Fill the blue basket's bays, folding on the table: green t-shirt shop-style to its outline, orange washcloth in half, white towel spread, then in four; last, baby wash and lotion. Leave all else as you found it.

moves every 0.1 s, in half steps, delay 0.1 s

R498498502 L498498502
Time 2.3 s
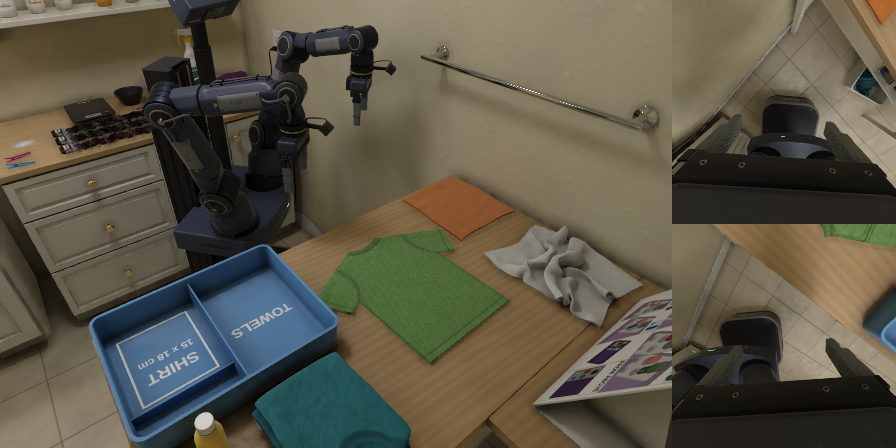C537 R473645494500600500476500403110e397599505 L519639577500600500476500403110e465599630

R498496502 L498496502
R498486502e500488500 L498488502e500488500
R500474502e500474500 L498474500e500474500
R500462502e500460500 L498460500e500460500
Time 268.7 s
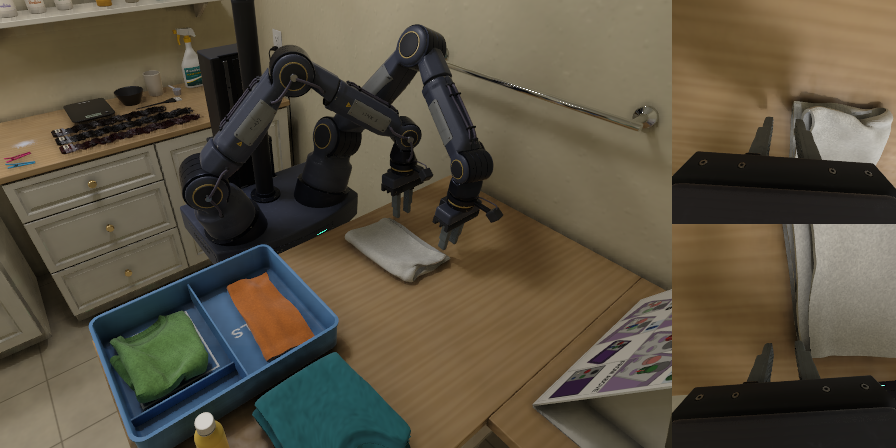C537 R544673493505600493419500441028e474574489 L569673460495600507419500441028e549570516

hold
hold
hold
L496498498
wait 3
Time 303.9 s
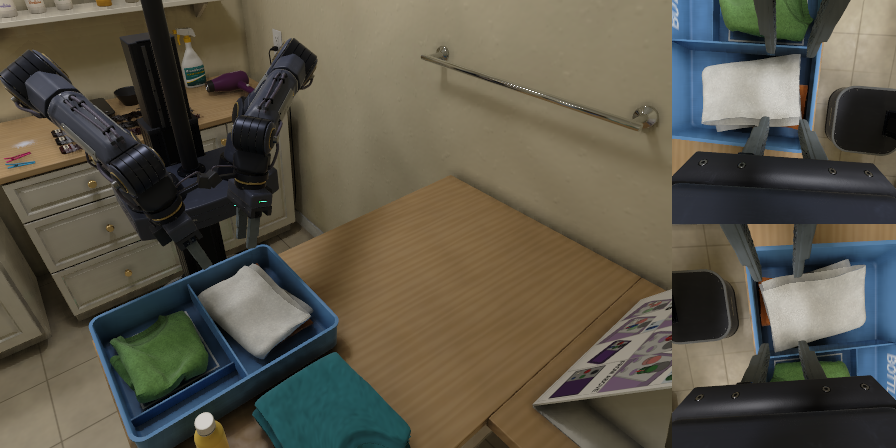C537 R430647418527596507558490419038e355569461 L450647432485596477441510580038e474580522

R496492494500522494504 L511488523504488498503
R492490492500528492500 L514482531504486498500
R491490490501528490503 L516482533504486500500
R491490488501528490500 L518482537506486500500
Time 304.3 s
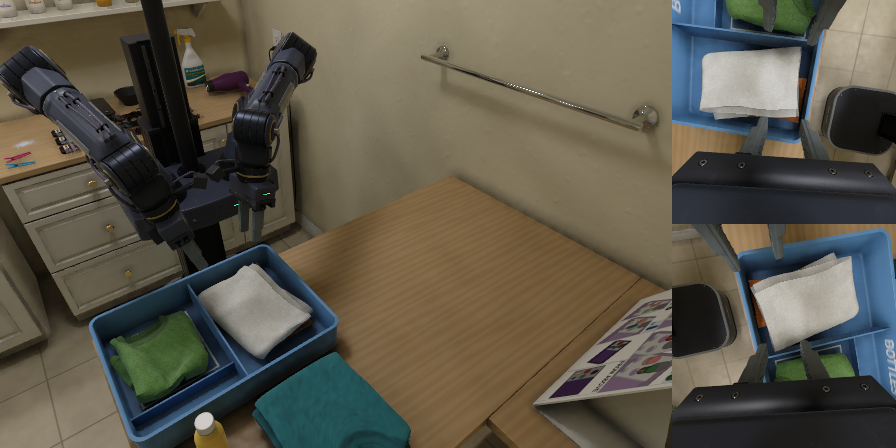C537 R429646416532595503545487412043e353567463 L452645436488597478435509576042e474577525

R491492486499528490505 L518482541506484500500
R489492485500528492500 L519482547506486500503
R485492483502530492500 L521482549506486500504
R485494481501528490500 L521482551506486498500
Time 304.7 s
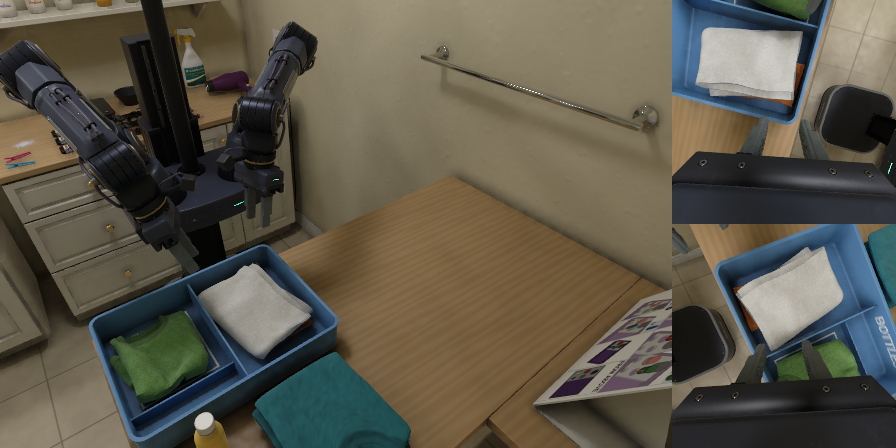C537 R427644413538592496526486404047e350566466 L456641445490598481428506569041e474572532

R485496481499528490504 L521482553506484498505
R485496481499528490500 L521482557506484500500
R485496481500528492500 L521484557506486500500e506486546
R485500479500528492500 L521484559506486500500
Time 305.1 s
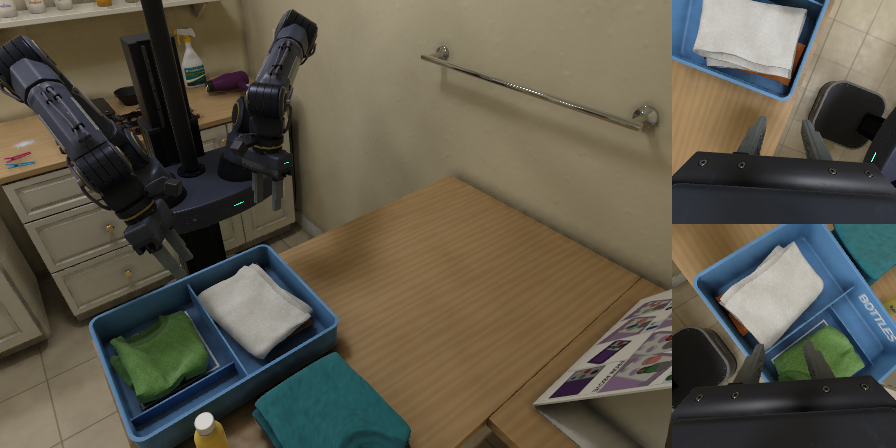C537 R424644408543589488504485401051e347564468 L460638456493598484420504560046e474568541

R485500479502528492504 L521484559506486500503
R483500477501528490500 L523484561506486500500
R483500477499528490500 L521486561506486498500
R483502477500528492500 L521486561506486498500
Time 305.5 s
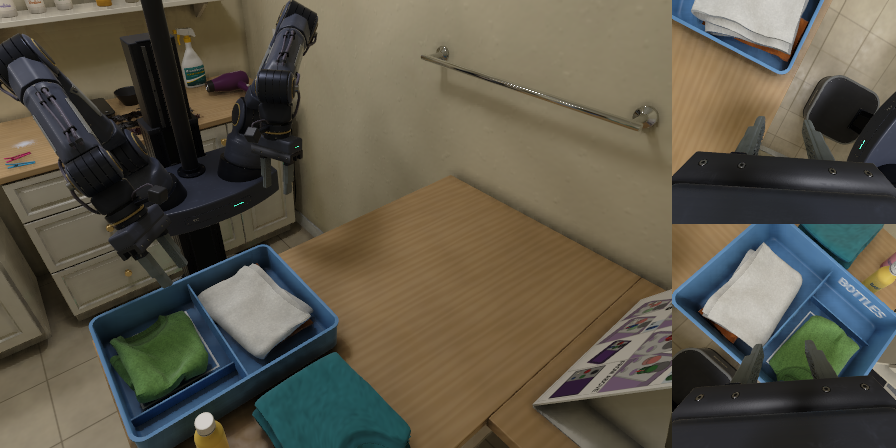C537 R421644404546587480484486402055e346564470 L465635467495599487415502552049e474564551

R485504479500528492504 L521486563506486500503
R485504479499528490500 L521486563506486500500
R483504479499528490500 L519488561506484500500
R483502479501528490500 L517488559504484498500
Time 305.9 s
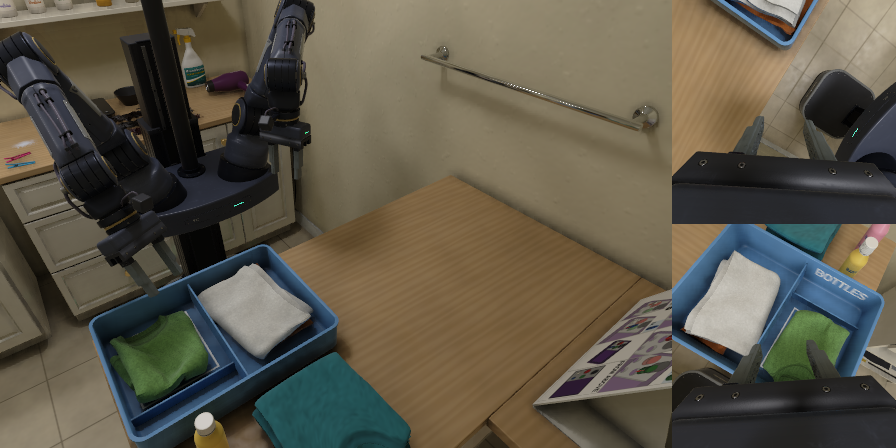C537 R417645399546584471463488408059e345563471 L469632480497599490410501543052e472561562

R485502479502528492505 L519490557504486500503
R485504481502528492500 L519490555506486500500
R487504481500528492500 L517490553506486500500
R487504483499528490500 L515490549506486498500
